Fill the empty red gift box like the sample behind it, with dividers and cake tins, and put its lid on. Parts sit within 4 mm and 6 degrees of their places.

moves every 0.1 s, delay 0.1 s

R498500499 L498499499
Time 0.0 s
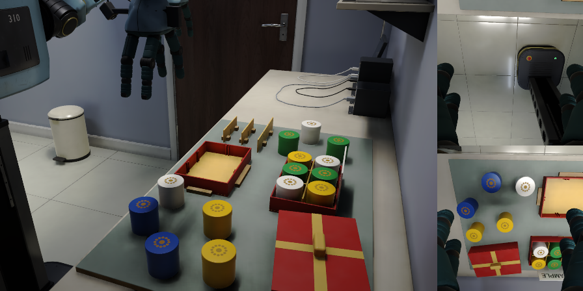C526 R472547411500600500532500595112t519434631i519566631m481566631r481434631e399504387 L469545517500600500468500405112t519566631i519434631m481434631r481566631e423504577

B502502501
B506508505
B511516511
R502500503 L502501503 B516524517
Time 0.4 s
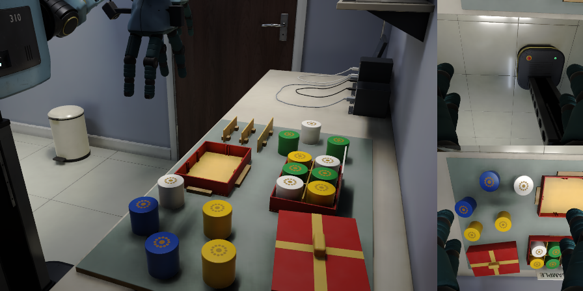C526 R474547412500600501531499595112t519434631i519566631m481566631r481434631e401504389 L470544519500600500469500405112t519566631i519434631m481434631r481566631e424504578

L503502505 B522531521
B527538526
B530544530
B533548533
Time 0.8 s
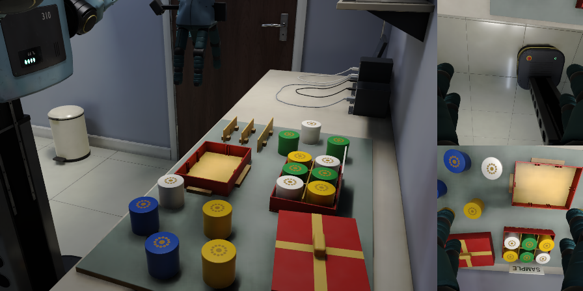C526 R493547433500600500524500597112t519434631i519566631m481566631r481434631e420505402 L482545539500600500476500403112t519566631i519434631m481434631r481566631e430504592

B535552535
B537555537
B538557538
B538557538
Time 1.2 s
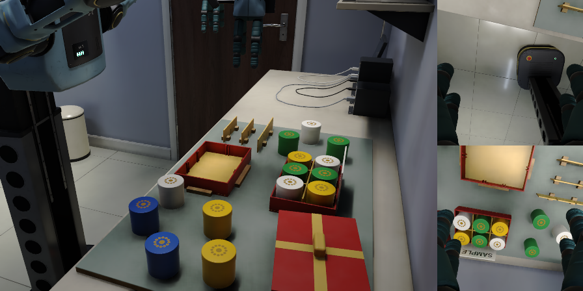C526 R519547466500600500514500599112t519434631i519566631m481566631r481434631e449504427 L496545571500600500486500401112t519566631i519434631m481434631r481566631e439504617

B538556537
B536553536
B534550534
B531546531
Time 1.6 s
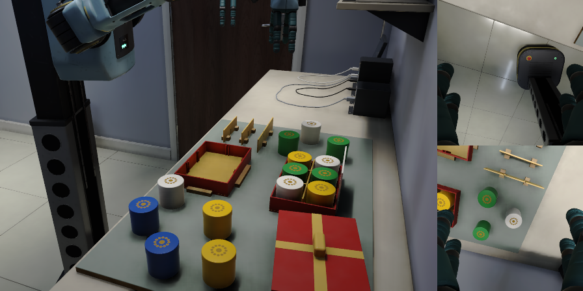C526 R542547505499600500502500600112t519434631i519566631m481566631r481434631e477504457 L508545606500600500498500400112t519566631i519434631m481434631r481566631e446504646

B528540528
B524534524
B519527519
B514520513
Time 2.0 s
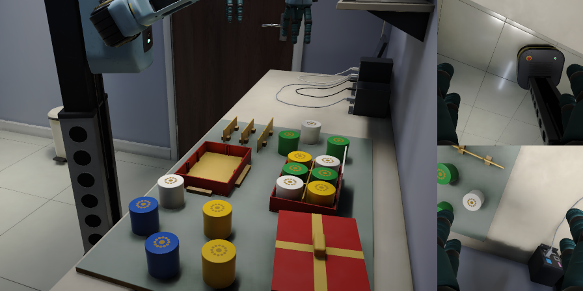C526 R556547533500600500494500600112t519434631i519566631m481566631r481434631e496504482 L513545631500600500506500400112t519566631i519434631m481434631r481566631e448504667

B509512508
hold
hold
B500500500
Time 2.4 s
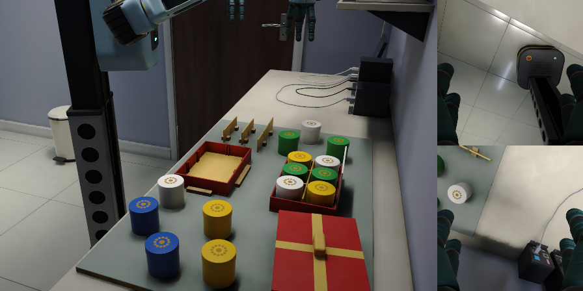C526 R559547540500600500492500600112t519434631i519566631m481566631r481434631e501504490 L515545637500600500508500400112t519566631i519434631m481434631r481566631e449504674

R498500500501499500500
R498502507503497501500
R497505515508493501500
R493507522514489502500e501504495
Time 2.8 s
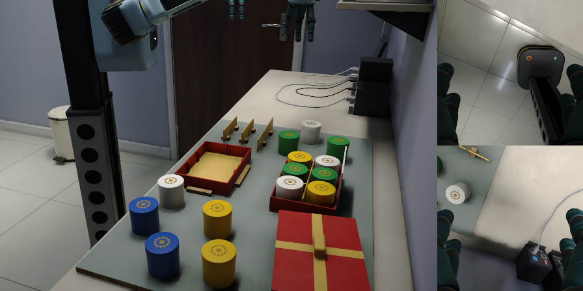C526 R559547541499600502490498599112t519434631i519566631m481566631r481434631e502505490 L515545637500600500508500400112t519566631i519434631m481434631r481566631e449504674

R488508530522484502500e501504491
R484507539529480502500e501506487
R480503548536478501500e502510484
R478495555542479500500e501512481
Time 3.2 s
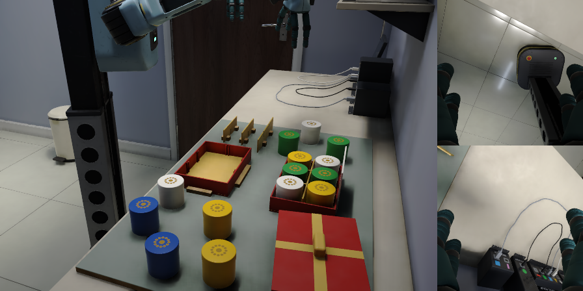C526 R555550554494596528471471591112t519434631i519566631m481566631r481434631e502506487 L514545637500600500508500400112t519566631i519434631m481434631r481566631e449504674

R477485557548482498500e500514477
R479473554553488496500e499515474
R486462547556496494500e498517472
R497455534555506493500e497520470
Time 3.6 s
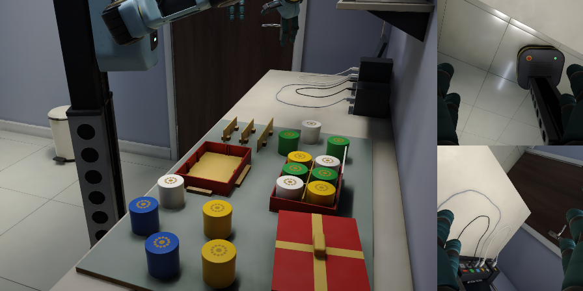C526 R547544575486566574454429553112t519434631i519566631m481566631r481434631e502510480 L515545637500600500508500400112t519566631i519434631m481434631r481566631e449504674

R512456518551518493500e495521468
R527466500542530495500e492522466
R540486481530540497500e490521467
R547511463514546499500e488523467
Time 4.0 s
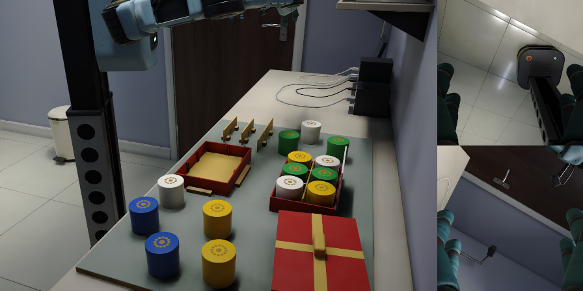C526 R553528582510514598454413517112t519434631i519566631m481566631r481434631e500516469 L515545637500600500508500400112t519566631i519434631m481434631r481566631e449504674

R547539447495547500500e488523471
R538560437477542500500e487522473
R524570433462533500500e487517477
R510570433452521500500e489516482
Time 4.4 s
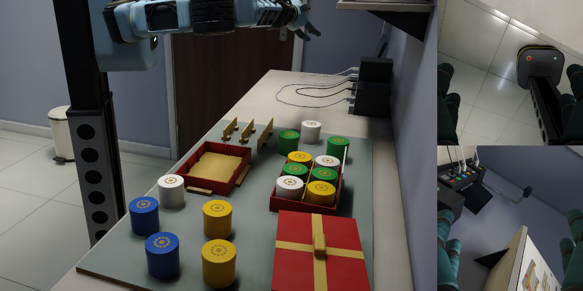C526 R570542564559519578468417545112t519434631i519566631m481566631r481434631e496523458 L515545637500600500508500400112t519566631i519434631m481434631r481566631e449504674

R498564435447509501500e491512487
R489557438445498503500e492511489
R480550441446489506500e493509491
R472544445449481510500e493509491
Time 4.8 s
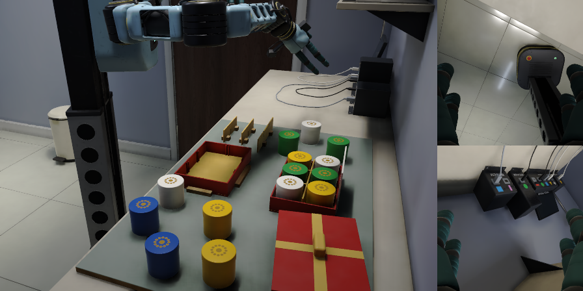C526 R570565541566559546474460588112t519434631i519566631m481566631r481434631e491528452 L515545637500600500508500400112t519566631i519434631m481434631r481566631e449504674

R466538449454476514500e495508494
R461531453459471516500e494507493
R457525457464469518500e495506495
R456519461470467519500e495505495
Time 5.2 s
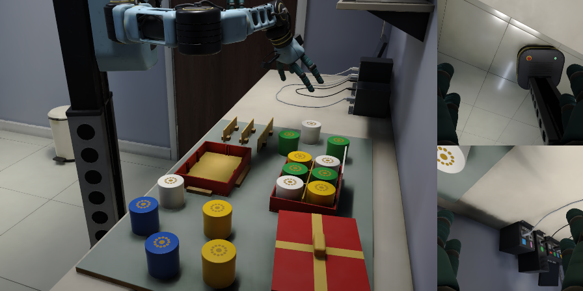C526 R558578522545587522450504586112t519434631i519566631m481566631r481434631e488531449 L515545637500600500508500400112t519566631i519434631m481434631r481566631e449504674

R458513466476468520500e496505496
R461509471481470520500e497505497
R465505475485472518500e498504498
R469502480489475516500e498502498
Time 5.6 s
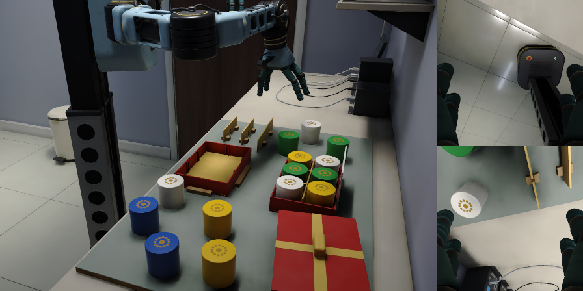C526 R543583510518598508420510559112t519434631i519566631m481566631r481434631e486533446 L515545637500600500508500400112t519566631i519434631m481434631r481566631e449504674

R475500484492480513500e499501499
R481500488494485510500e500501500
R487500492497491507500e500501500
R493499496498495504500e501502501
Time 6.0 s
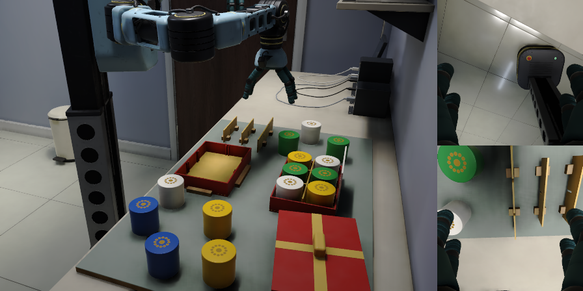C526 R535584505503600501408502539112t519434631i519566631m481566631r481434631e485534445 L515545637500600500508500400112t519566631i519434631m481434631r481566631e449504674

hold
hold
hold
hold
hold
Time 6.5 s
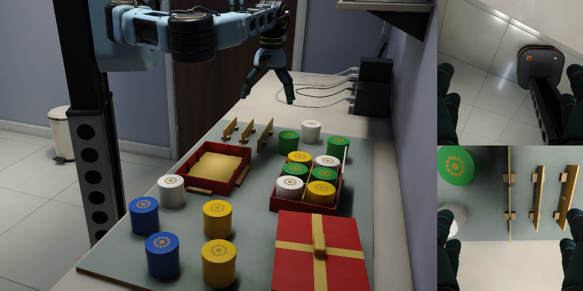C526 R534584504500600500406500535112t519434631i519566631m481566631r481434631e485534445 L515545637500600500508500400112t519566631i519434631m481434631r481566631e449504674

R498499499
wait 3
R498508499t500503500i500497500m500497500r500503500
R498518497t500512500i500488500m500488500r500512500
R497529495t500512500
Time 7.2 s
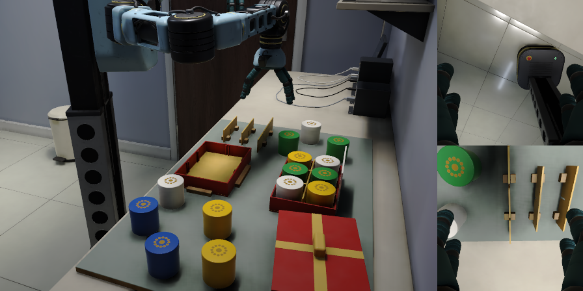C526 R533584504500600500406500535112t519435631i519565631m481565631r481435631e485535445 L515545637500600500508500400112t519566631i519434631m481434631r481566631e449504674

R497534494t500511500i500489500m500489500r500511500
R497531494t500511500i500489500m500489500r500511500
R497524495t500511500i500489500m500489500r500511500
R498514497t500511500i500489500m500489500r500511500
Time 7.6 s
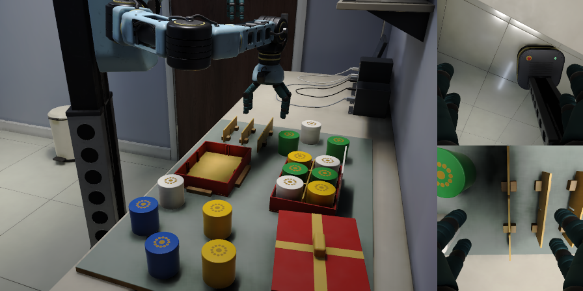C526 R533595502499600500406499535087t519449631i519552631m481552631r481448631e483538444 L515545637500600500508500400112t519566631i519434631m481434631r481566631e449504674

Rt500511500i500490500m500490500r500510500
Rt500511500i500489500m500489500r500511500
Rt500511500i500489500m500489500r500511500
Rt500512500i500489500m500489500r500511500
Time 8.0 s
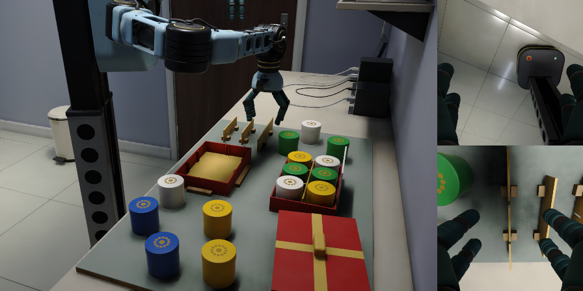C526 R533599502500600500406500535061t519463631i519540632m481540632r481460632e483539444 L515545637500600500508500400112t519566631i519434631m481434631r481566631e449504674

Rt500512500i500488500m500488500r500512500
Rt500511500i500488500m500488500r500512500
Rt500506499i500488499m500488499r500512499
Rt500504499i500493499m500493499r500507499
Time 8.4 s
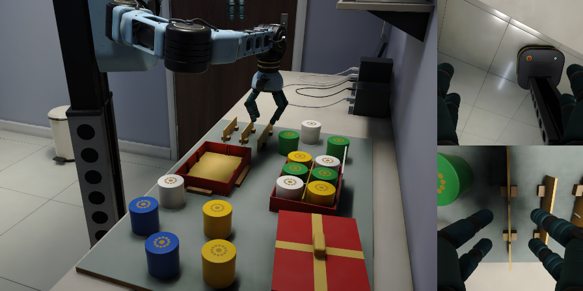C526 R533599501500600500406500535035t519477632i519527632m481527632r481473632e483539444 L515545637500600500508500400112t519566631i519434631m481434631r481566631e449504674

Ri500497499m500497499r500503499
Rt500507498i500492497m500492497r500508497
R499501501t500500501i500499500m500499500r500501500
R500508503t500505499i500491498m500491498r500509498
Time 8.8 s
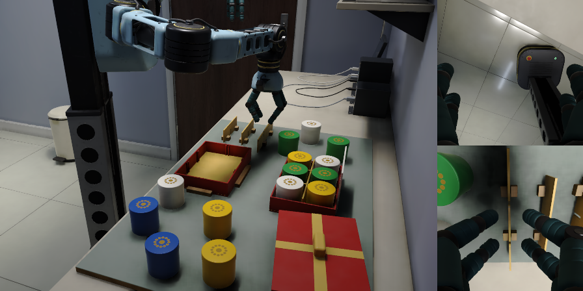C526 R533599502500600500406500535022t519481630i519520630m481520630r481480630e483539444 L515545637500600500508500400112t519566631i519434631m481434631r481566631e449504674

R501516506t500498501i500501501m500502501r500498501
R502522506t500498500i500502501m500502501r500498501
R502523505t500503501i500498502m500498502r500502502
R500520503t500504501i500497501m500497501r500503501
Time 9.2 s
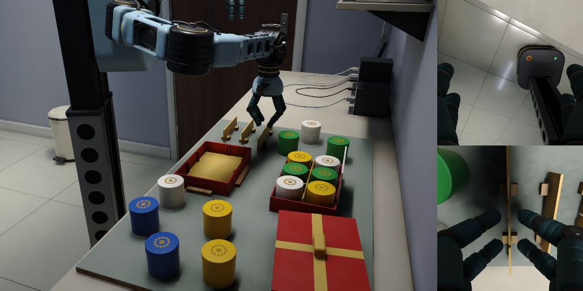C526 R533603503499600500406500535018t519483631i519516630m481517630r481483630e484541445 L515545637500600500508500400112t519566631i519434631m481434631r481566631e449504674

R499514501m500496500r500504500
R498508500t500505500i500495500m500495500r500505500
R499504500t500506500i500495500m500495500r500505500
Rt500506500i500495500m500495500r500505500
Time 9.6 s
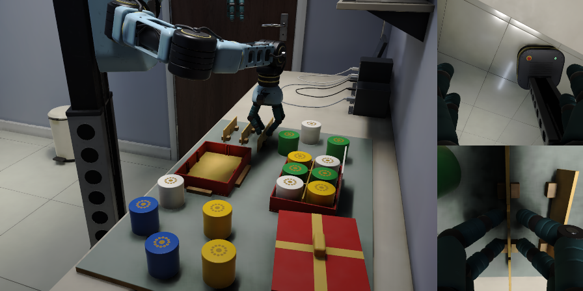C526 R533609504499600500406499535011t519487631i519513631m481514631r481486631e485543446 L515545637500600500508500400112t519566631i519434631m481434631r481566631e449504674

Rt500506500i500495500m500495500r500505500
Rt500505500i500495500m500495500r500505500
Rt500501500i500499500m500499500r500505500
Rt500506497i500492497m500493497r500506497
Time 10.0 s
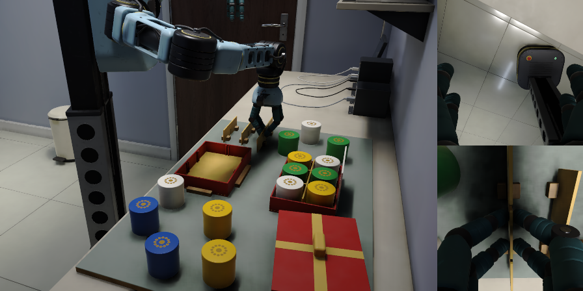C526 R533610504500600500406500535000t519493632i519509632m481509632r481492631e485543446 L515545637500600500508500400112t519566631i519434631m481434631r481566631e449504674

R499498499t500512493i500483491m500483491r500515492
R499490499t500517490i500475485m500475485r500523486
R497479497t500517490i500474484m500475485r500522486
R490468489501501499500i500475485
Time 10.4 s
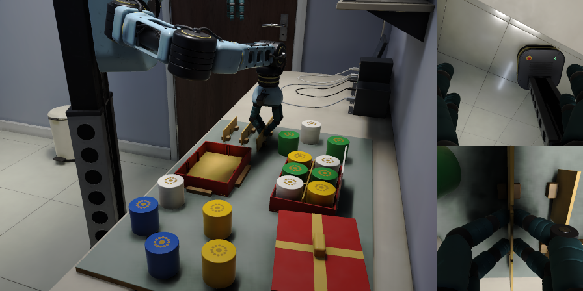C526 R533609504499600500406500535000t519494631i519508631m481508631r481494631e485543446 L515545637500600500508500400112t519566631i519434631m481434631r481566631e449504674

R482464478t500516492
R474471466501500499500r500521487
R468481457501499500500
R464491452502499500500
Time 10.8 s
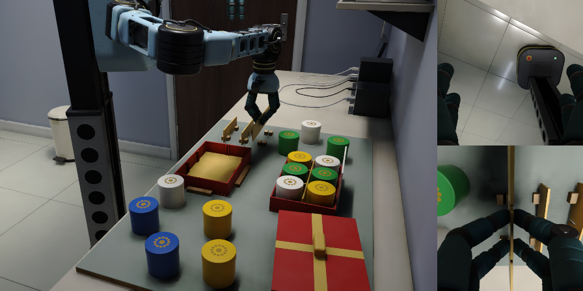C526 R529598498501600501406501535000t519495631i519508631m481507631r481494630e477539440 L515545637500600500508500400112t519566631i519434631m481434631r481566631e449504674

R462495450
R461497450
R461499450501500500500
R461500451
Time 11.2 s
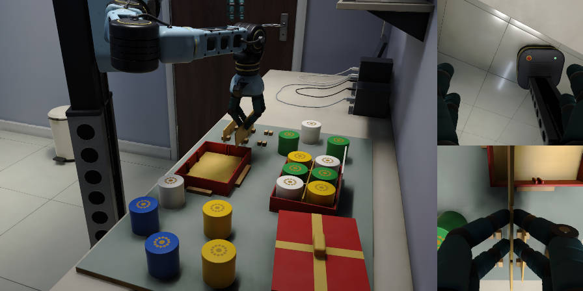C526 R516595480502600503406501534000t519495631i519508631m481507631r481494630e456535430 L515545637500600500508500400112t519566631i519434631m481434631r481566631e449504674

R462501451501500500500e437490497
R465502455501500501500
R470503462
R477505471501500500500
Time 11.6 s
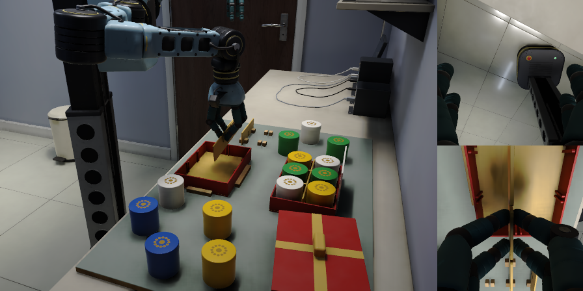C526 R503596463502600505406501534000t519495631i519508631m481507631r481494630e433531428 L514545637500600500508500400112t519566631i519434631m481434631r481566631e449504674

R484506480
R491505489
hold
hold
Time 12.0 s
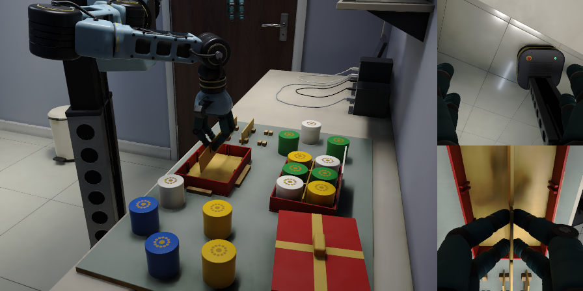C526 R497598455502600506406500534000t519495631i519508631m481507631r481494630e423529430 L515545637500600500508500400112t519566631i519434631m481434631r481566631e449504674

hold
R499499500500500501500
R501500500500499504500
R503501499501499507500
R503503499
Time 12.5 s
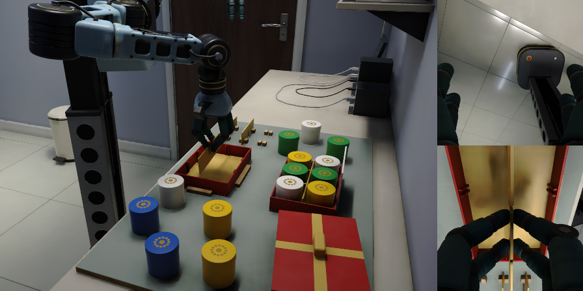C526 R496598455501600506406499534000t519495631i519508631m481507631r481494630e424529430 L514545637500600500508500400112t519566631i519434631m481434631r481566631e449504674

R501504500
R499506500
R498508500t500515492i500475484r500521488
R498508499
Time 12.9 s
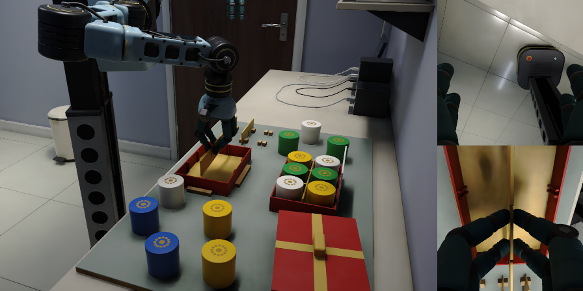C526 R497599454496600507406494533000t519495631i519508631m481507631r481494630e428530429 L515545637500600500508500400112t519566631i519434631m481434631r481566631e449504674

R499506499499500500500
R499505499498500501500
R499506500497500501500
R499509502496500501500
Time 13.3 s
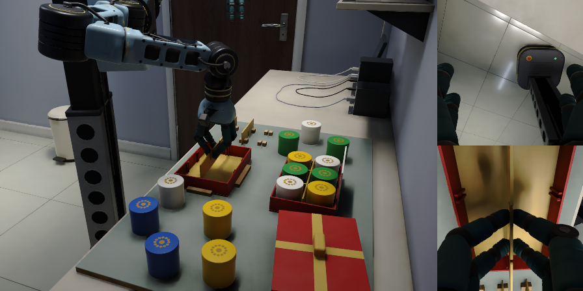C526 R497602454495600506406494534000t519494631i519507631m481507631r481494630e428530429 L515545637500600500508500400112t519566631i519434631m481434631r481566631e449504674

R500511503496500501500
R500512502497500501500
R499512501
R499511501
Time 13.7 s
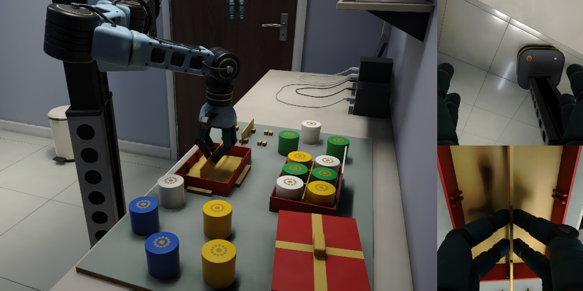C526 R497606454494600501406494534000t519494631i519507631m481507631r481494630e432530429 L515545637500600500508500400112t519566631i519434631m481434631r481566631e449504674

R499508501
hold
R499502500
hold
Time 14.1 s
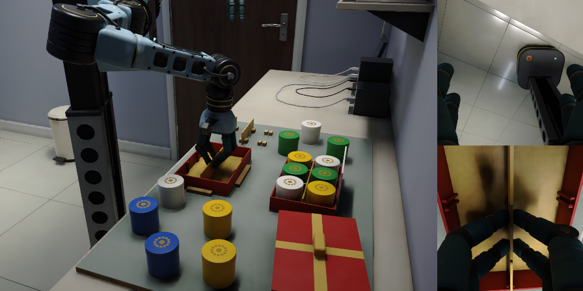C526 R497609455493600501406493534000t519494631i519507631m481507631r481494630e433530428 L515545637500600500508500400112t519566631i519434631m481434631r481566631e449504674

R499500500
hold
Rt500512494i500480489m500482490r500516491
R499499500t500504498i500493497m500494497r500506497
R499498500t500499500i500501500m500501500r500499500
Rt500497500i500503500m500503500r500497500
R499496500t500495500i500505500m500505500r500495500
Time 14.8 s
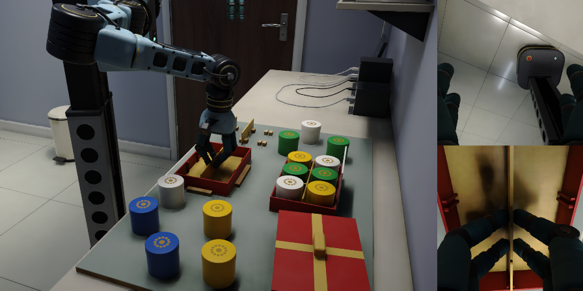C526 R497609455493600501406494534000t519493631i519509631m481509631r481493631e433530428 L515545637500600500508500400112t519566631i519434631m481434631r481566631e449504674

R499490500t500491500i500508500m500509500r500491500
R500482503t500493500i500506500m500506500r500493500
R505478514t500492500i500507500m500506500r500492500
R511478528500500499500i500504500
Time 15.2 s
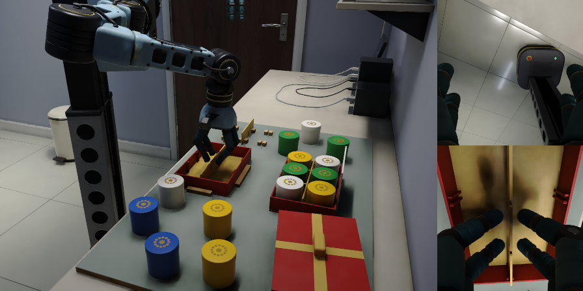C526 R497605455494600501406494534015t519485631i519516631m481516631r481485631e432530429 L515545637500600500508500400112t519566631i519434631m481434631r481566631e449504674

R518484542t500497500
R522491552500500498500
R524496557500500498500m500501500
R524498558500500497500
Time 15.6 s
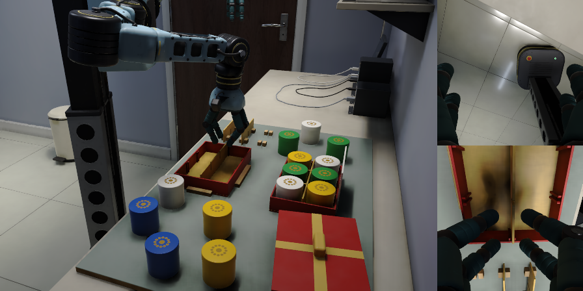C526 R504600470495600500406495534022t519481631i519519631m481518631r481481631e442532428 L515545637500600500508500400112t519566631i519434631m481434631r481566631e449504674

R523497558
R523497557500501497500
R521498554e553508519
R519498548501500497500
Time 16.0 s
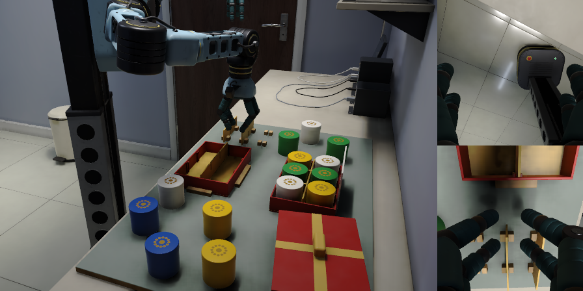C526 R513599490498600499406498534022t519481631i519519631m481519631r481481631e462537432 L515545637500600500508500400112t519566631i519434631m481434631r481566631e449504674

R515498537
R511498526
R505499515
R502499506
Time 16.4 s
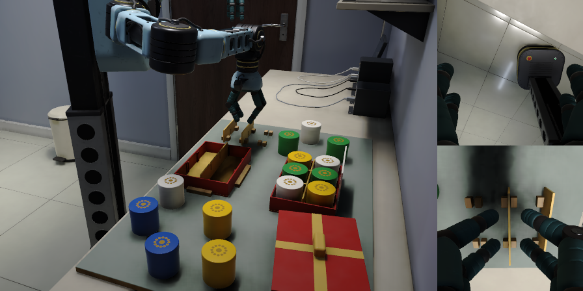C526 R518599503499600500406499534022t519481631i519519631m481519631r481481631e476538439 L515545637500600500508500400112t519566631i519434631m481434631r481566631e449504674

hold
hold
hold
R500505503
R501511507
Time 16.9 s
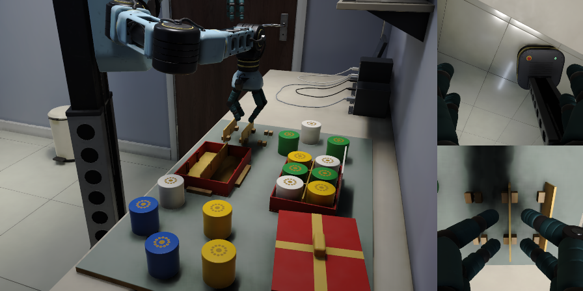C526 R519599504500600500406500534022t519481631i519519631m481519631r481481631e477539440 L515545637500600500508500400112t519566631i519434631m481434631r481566631e449504674

R503516511500501500500
R503518511
R502519509
R501517505t500505500i500494500m500495500r500504500
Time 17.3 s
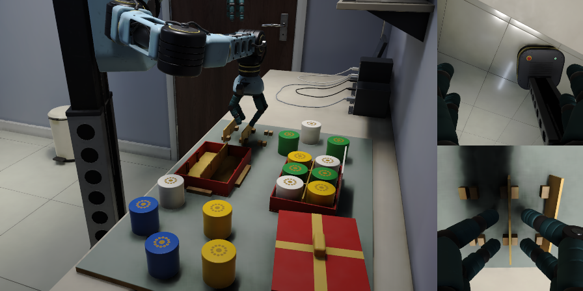C526 R520603507499600500406499535022t519481631i519519631m481519631r481481631e480541442 L515545637500600500508500400112t519566631i519434631m481434631r481566631e449504674

R500513502500500499500
R499509500t500505500
R499506500t500505500i500494499m500495500r500504500
R499504500t500505500i500494500m500495500r500504500
